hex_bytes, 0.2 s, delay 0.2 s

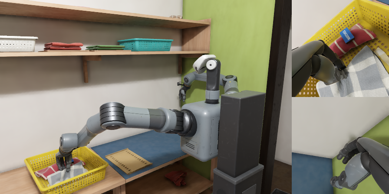R 311 388 1759, 0 100 0, -14 0 99, 45, tips 17 16 124, 26 78 124, 6 78 125, -15 78 121. L -433 594 1021, 1 100 0, 68 -1 -73, 0, tips 16 -37 124, 24 -52 125, 6 -51 126, -13 -47 121. Base. Camera 663, 0 20 98, 100 2 0

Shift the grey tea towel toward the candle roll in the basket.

8008008008008008008748008008008008008008008008008008008007FC7BA82E800800800FFF800800800800800800800800800800800800800800800
